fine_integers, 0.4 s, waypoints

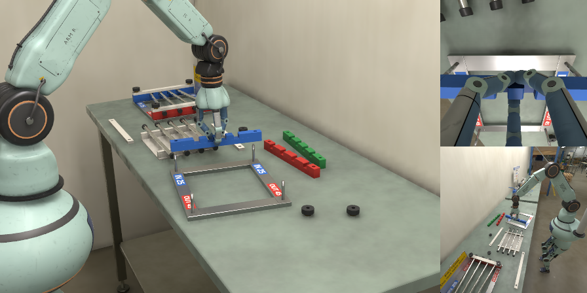R 505 76 94, 0 0 -100, 68 -73 0, 11, tips 0 -5 146, 6 5 146, -25 15 146. Base. Camera -177 -1165 623, 46 81 -37, 86 -50 -4
50463,7600,9378,29200,11501,38,1146,0,-459,14608,582,492,14603,-2479,1504,14610,0,0,0

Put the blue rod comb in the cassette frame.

49754,7589,7747,29145,11747,-91,20,0,544,14043,-538,-327,13820,-1259,737,14147,1,0,0
